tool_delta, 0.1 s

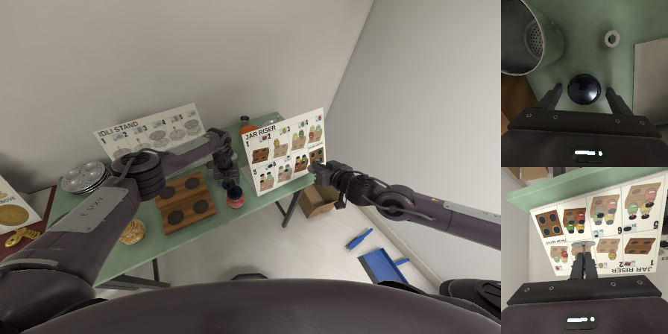R 252 502 401, -22 52 83, -97 0 -26, 3. L -109 690 446, 0 100 1, 98 0 18, 84. Base. Head -3 52. Camera 1483, 0 79 62, 100 0 0

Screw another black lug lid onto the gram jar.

R500500500500500500497 L500500500500500500460 B500500500
